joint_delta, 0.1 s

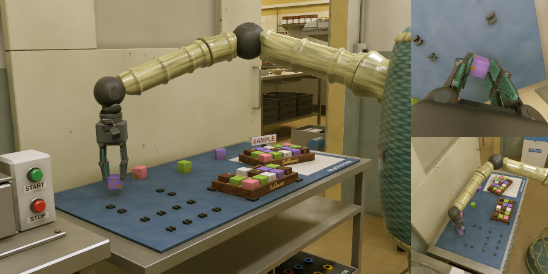R joints 110 29 57 79 -68 -72 -59, 890 -176 82, 0 0 -100, 99 17 0, 36. Torso joints 578. Camera 443 1023 427, 15 -97 -19, -99 -14 -2

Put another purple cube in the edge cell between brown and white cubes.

R539539497571497491471499
